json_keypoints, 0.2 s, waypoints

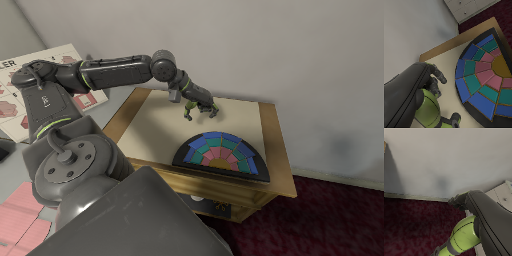R 520 -205 257, 0 0 -100, 100 0 0, 96, tips 15 -12 123, 21 106 124, 4 106 125, -13 107 122, -28 104 102. L 374 300 154, 0 0 -100, -80 60 0, 42, tips 15 -8 117, 15 -86 118, 6 -44 74, -10 -40 66, -21 -39 59. Base. Head 44 49. Camera 77 56 537, 47 46 -75, 70 -72 0
{"right": {"points": [520.2, -205.0, 376.6, 461.9, -205.1, 256.8, 577.9, -205.1, 256.5], "thumb": [14.9, -12.0, 123.1], "index": [21.1, 105.6, 124.2], "middle": [3.9, 106.3, 125.3], "ring": [-12.5, 106.7, 121.6], "little": [-28.2, 104.4, 102.2]}, "left": {"points": [373.1, 300.6, 274.2, 349.1, 318.9, 154.0, 398.3, 281.8, 154.3], "thumb": [15.3, -8.0, 117.0], "index": [14.8, -85.5, 118.2], "middle": [6.3, -43.6, 73.8], "ring": [-9.8, -39.9, 66.0], "little": [-21.5, -39.5, 59.3]}, "base": [0.0, 0.0, 0.000], "head": [0.774, 0.852]}

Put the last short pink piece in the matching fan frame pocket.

{"done": true}
